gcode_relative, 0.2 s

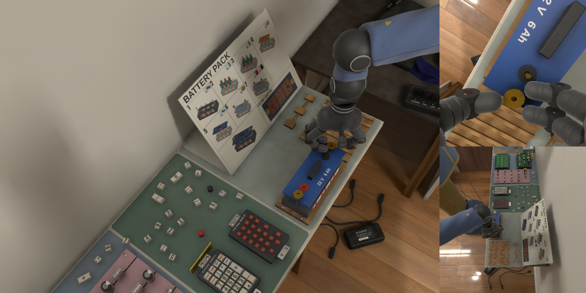R 618 -388 97, 0 0 -100, 72 69 1, 23, tips 0 -24 158, 15 22 160, -15 22 160. Base. Camera 263 183 1092, 47 -28 -83, -62 -78 -9

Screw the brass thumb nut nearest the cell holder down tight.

G91 G1 X0.0 Y-0.4 Z-0.3 A-0.1 B-0.2 C20.7 S23.1
